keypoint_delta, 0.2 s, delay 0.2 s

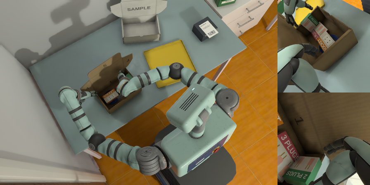R -104 1363 583, 37 88 29, -61 0 79, 81, tips 13 -9 103, 17 88 104, 3 89 105. L -329 1359 440, -10 98 -16, -76 -17 -63, 81, tips 13 27 93, 18 -106 94, 4 -105 95. Base. Camera 2256, -2 94 34, 100 2 0

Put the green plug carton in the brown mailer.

R512525509496500504502500496t500506501i500495501m500495500 L500500500t500500500i500501500m500500500 B500500500
